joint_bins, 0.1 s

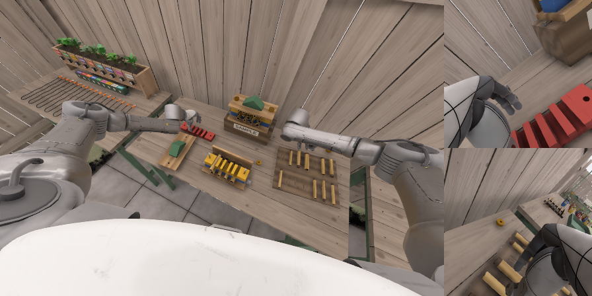R joints 55 42 -80 84 49 -100 148, 652 -335 103, -2 -3 -100, 0 -100 3, 10, tips 15 32 135, 16 69 135, 7 47 80, -11 43 71. L joints 53 52 -91 75 29 -19 67, 727 307 60, 4 -1 -100, -96 28 -4, 68, tips 12 -9 134, 25 -94 135, 7 -93 135, -11 -43 72. Torso joints 904. Base. Camera 127 14 770, 54 11 -83, 19 -98 0

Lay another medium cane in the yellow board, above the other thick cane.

127 121 128 111 130 133 130 24 128 128 128 128 128 128 128 128 128 128 128 128 128 128 128 128 128 128 128 168 128 128 128 128 128 128 128 128 128 128 128 128 128 128 128 128
